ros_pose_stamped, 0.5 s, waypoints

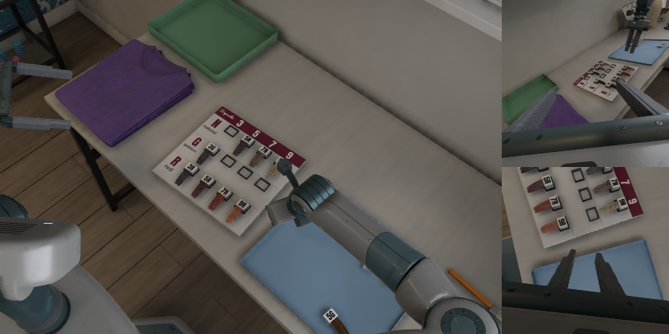R 555 -64 85, 16 35 -92, 90 -43 0, 42. L 371 458 258, 74 -58 -34, -65 -75 -14, 128. Base. Camera 100 -334 1103, 42 34 -84, 66 -75 2
right_pose: {position: {x: 0.5552, y: -0.0644, z: 0.0845}, orientation: {x: -0.828, y: -0.525, z: -0.164, w: 0.106}}
right_gripper: {position: 0.0417}
left_pose: {position: {x: 0.3711, y: 0.4575, z: 0.2579}, orientation: {x: 0.752, y: -0.322, z: 0.556, w: 0.146}}
left_gripper: {position: 0.1280}
base: {forward: 0.0000, left: 0.0000, turn_left: 0.000}

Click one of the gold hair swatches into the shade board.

right_pose: {position: {x: 0.5710, y: -0.1434, z: 0.0845}, orientation: {x: -0.558, y: -0.814, z: -0.092, w: 0.134}}
left_pose: {position: {x: 0.3716, y: 0.4572, z: 0.2572}, orientation: {x: 0.752, y: -0.322, z: 0.556, w: 0.146}}
base: {forward: -0.0001, left: 0.0001, turn_left: 0.000}
